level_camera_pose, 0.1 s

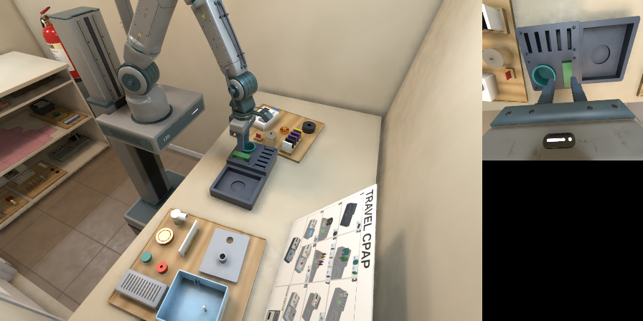R -4 555 637, 0 100 1, -42 1 -91, 32. Base. Camera 679, -2 71 70, 100 2 0
R499639409500600501458501409032 B500500500

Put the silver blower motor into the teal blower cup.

R508637419500600501458501409032
